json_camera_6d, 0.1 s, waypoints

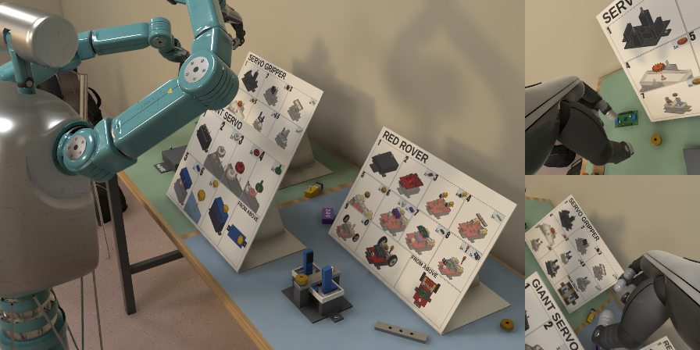R -83 -295 1602, 2 88 47, 64 -38 67, 19, tips 17 23 106, 17 71 107, 6 43 74. L -223 -271 2034, 2 88 48, -49 42 -76, 24, tips 15 -20 124, 15 -74 126, 6 -43 74. Base. Camera 928, -2 -88 -48
{"right": {"position": [-0.083, -0.295, 1.602], "rotation": [-0.769, -0.288, 0.571, 0.639, -0.376, 0.671], "gripper": 0.019, "thumb": [0.017, 0.023, 0.106], "index": [0.017, 0.071, 0.107], "middle": [0.006, 0.043, 0.074]}, "left": {"position": [-0.223, -0.271, 2.034], "rotation": [0.874, 0.216, -0.436, -0.486, 0.424, -0.764], "gripper": 0.024, "thumb": [0.015, -0.020, 0.124], "index": [0.015, -0.074, 0.126], "middle": [0.006, -0.043, 0.074]}, "base": [0.000, 0.000, 0.000]}

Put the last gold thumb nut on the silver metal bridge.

{"right": {"position": [-0.082, -0.293, 1.600], "rotation": [-0.769, -0.291, 0.569, 0.639, -0.378, 0.670], "gripper": 0.019, "thumb": [0.017, 0.023, 0.106], "index": [0.017, 0.071, 0.107], "middle": [0.006, 0.043, 0.074]}, "left": {"position": [-0.223, -0.271, 2.031], "rotation": [0.874, 0.219, -0.434, -0.486, 0.425, -0.764], "gripper": 0.024, "thumb": [0.015, -0.020, 0.124], "index": [0.015, -0.075, 0.126], "middle": [0.006, -0.043, 0.073]}, "base": [0.005, 0.014, 0.018]}
